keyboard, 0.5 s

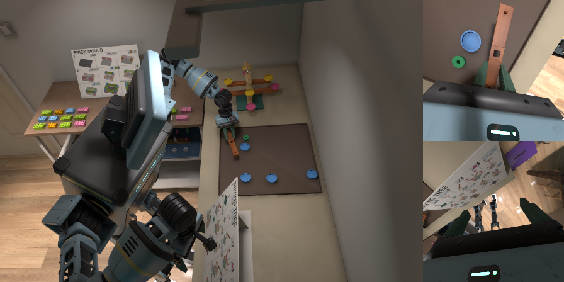R -163 871 367, 0 100 0, -40 0 -92, 110. L -58 1207 1074, 6 94 -33, -98 -1 -22, 25. Base. Camera 1274, -9 75 66, 99 12 0

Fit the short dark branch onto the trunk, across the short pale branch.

L> d14 r68 w75 i1 q20 x8
